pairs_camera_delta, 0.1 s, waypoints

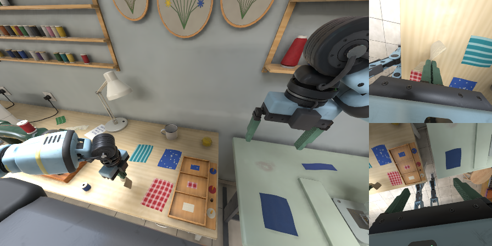R 231 44 318, 0 76 65, 97 15 -17, 110. L -283 240 566, -1 76 65, 25 -63 74, 2. Base. Camera 652, 0 -76 -65

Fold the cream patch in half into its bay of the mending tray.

R: position x=+0 y=-1 z=+0 rotation rx=-0.1 ry=+0.0 rz=-0.1 | L: position x=+70 y=+6 z=-8 rotation rx=-0.3 ry=+0.4 rz=+0.6 grip=+1 | base forward=+0 left=+0 turn_left=+0.0
